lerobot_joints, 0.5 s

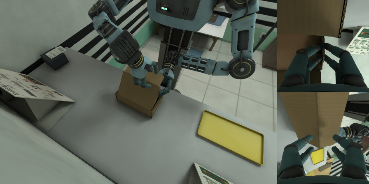R joints 74 10 -69 72 96 -101 -115, 439 32 214, -39 22 -89, -92 0 40, 49, tips 19 -33 131, 19 32 131, -19 33 131, -19 -33 131. L joints 32 34 -94 118 -49 -93 12, 428 85 120, 98 7 -19, -9 99 -8, 0, tips 18 8 130, 19 -5 130, -19 -7 131, -19 6 130. Torso joints 792. Base. Camera 793 178 653, -50 -28 -82, -48 88 -1
{"right_j1.pos": 73.7, "right_j2.pos": 9.6, "right_j3.pos": -69.1, "right_j4.pos": 71.8, "right_j5.pos": 95.8, "right_j6.pos": -101.3, "right_j7.pos": -114.8, "right_grip.pos": 44, "right_thumb_x.pos": 18.7, "right_thumb_y.pos": -33.1, "right_thumb_z.pos": 130.9, "right_index_x.pos": 18.6, "right_index_y.pos": 32.5, "right_index_z.pos": 130.9, "right_middle_x.pos": -18.6, "right_middle_y.pos": 32.7, "right_middle_z.pos": 131.2, "right_ring_x.pos": -18.6, "right_ring_y.pos": -33.3, "right_ring_z.pos": 130.7, "left_j1.pos": 31.9, "left_j2.pos": 34.3, "left_j3.pos": -94.2, "left_j4.pos": 118.3, "left_j5.pos": -49.0, "left_j6.pos": -93.0, "left_j7.pos": 12.1, "left_grip.pos": 0, "left_thumb_x.pos": 18.2, "left_thumb_y.pos": 7.8, "left_thumb_z.pos": 130.3, "left_index_x.pos": 18.6, "left_index_y.pos": -4.8, "left_index_z.pos": 130.3, "left_middle_x.pos": -18.6, "left_middle_y.pos": -6.9, "left_middle_z.pos": 130.6, "left_ring_x.pos": -18.6, "left_ring_y.pos": 5.8, "left_ring_z.pos": 130.1, "t1.pos": 792.2, "forward.pos": 0.0, "left.pos": 0.0, "turn_left.pos": 0.0}

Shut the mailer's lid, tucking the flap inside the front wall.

{"right_j1.pos": 71.3, "right_j2.pos": 10.9, "right_j3.pos": -71.5, "right_j4.pos": 75.4, "right_j5.pos": 95.6, "right_j6.pos": -98.0, "right_j7.pos": -112.6, "right_grip.pos": 45, "right_thumb_x.pos": 18.7, "right_thumb_y.pos": -33.8, "right_thumb_z.pos": 130.5, "right_index_x.pos": 18.6, "right_index_y.pos": 33.3, "right_index_z.pos": 130.7, "right_middle_x.pos": -18.6, "right_middle_y.pos": 32.6, "right_middle_z.pos": 131.3, "right_ring_x.pos": -18.6, "right_ring_y.pos": -33.3, "right_ring_z.pos": 130.7, "left_j1.pos": 31.9, "left_j2.pos": 34.2, "left_j3.pos": -94.3, "left_j4.pos": 118.2, "left_j5.pos": -49.2, "left_j6.pos": -93.0, "left_j7.pos": 12.3, "left_grip.pos": 0, "left_thumb_x.pos": 18.3, "left_thumb_y.pos": -13.3, "left_thumb_z.pos": 119.1, "left_index_x.pos": 18.6, "left_index_y.pos": 25.5, "left_index_z.pos": 108.5, "left_middle_x.pos": -18.6, "left_middle_y.pos": 23.4, "left_middle_z.pos": 110.3, "left_ring_x.pos": -18.6, "left_ring_y.pos": -24.9, "left_ring_z.pos": 108.2, "t1.pos": 792.1, "forward.pos": -0.1, "left.pos": 0.0, "turn_left.pos": 0.0}
